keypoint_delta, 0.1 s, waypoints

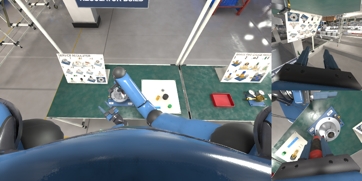R -94 704 349, 0 100 0, -83 0 55, 30. L -251 767 258, -75 -3 66, -64 -22 -74, 49. Base. Camera 942, 0 89 45, 100 0 0

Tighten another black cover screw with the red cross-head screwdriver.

R497500500479500534522499467 L500500500500500500500500500 B500500500
